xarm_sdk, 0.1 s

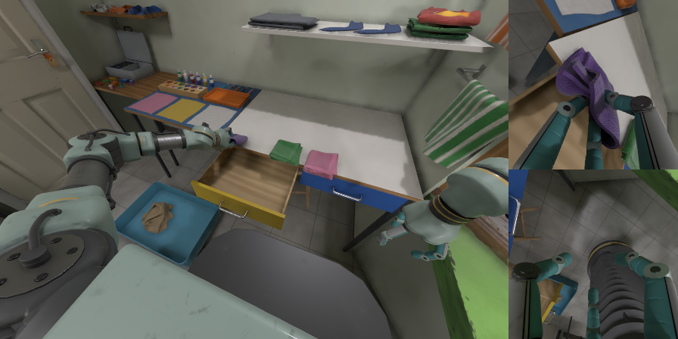R 393 -265 861, 0 0 -100, -100 0 0, 72, tips 0 -44 146, 38 22 147, -38 22 147. L 663 383 800, 79 -1 -62, 62 -1 79, 5, tips 0 21 147, 5 0 149, -5 -1 148. Base. Head 22 48. Camera 99 30 1321, 62 25 -75, 37 -93 0
right.set_servo_cartesian([393.3, -264.9, 860.6, -179.8, 0.0, -90.2])
right.set_gripper_position(428)
right.move_thumb(0.0, -44.0, 146.2)
right.move_index(37.9, 22.0, 146.7)
right.move_middle(-37.6, 21.8, 146.6)
left.set_servo_cartesian([663.2, 382.6, 799.5, 128.0, -0.2, 89.2])
left.set_gripper_position(30)
left.move_thumb(0.0, 21.4, 146.6)
left.move_index(4.7, -0.4, 148.6)
left.move_middle(-5.2, -0.7, 148.4)
base.move(0.0, 0.0, 0.0)
head.move(21.9, 48.0)

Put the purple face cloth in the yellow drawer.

right.set_servo_cartesian([393.3, -264.8, 860.7, -179.9, 0.0, -90.2])
right.set_gripper_position(430)
right.move_thumb(0.0, -44.2, 146.2)
right.move_index(38.5, 22.3, 146.4)
right.move_middle(-37.6, 21.6, 146.7)
left.set_servo_cartesian([656.1, 380.3, 809.9, 128.0, -0.2, 89.2])
left.set_gripper_position(131)
left.move_thumb(0.0, 1.2, 136.3)
left.move_index(-24.8, 14.1, 125.2)
left.move_middle(24.5, 13.7, 125.0)
base.move(-0.2, 0.0, 0.0)
head.move(21.8, 48.0)
